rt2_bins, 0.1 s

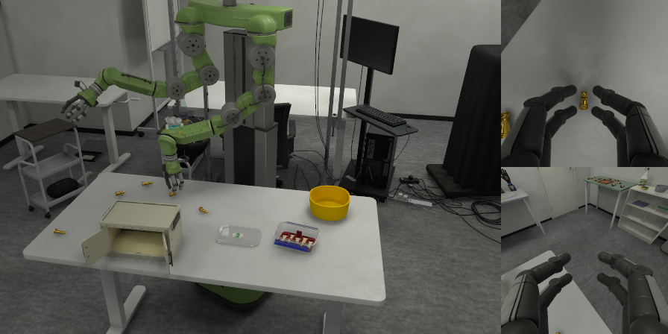R 600 -475 402, 82 -20 -54, -24 -97 0, 40, tips 18 -28 147, 18 28 146, -18 28 147, -18 -28 146. L 354 -105 45, -5 2 -100, 34 94 0, 23, tips 18 19 147, 18 -20 147, -18 -19 147, -18 19 147. Base. Camera 1671 1272 1130, -72 -51 -46, -58 82 0

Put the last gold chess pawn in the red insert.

0 128 128 128 128 128 128 174 128 128 128 128 128 128 128 128 128 128 128 128 128 128 122 128 128 128 210 128 128 128 128 128 128 128 128 128 128 128 128 128 128 128
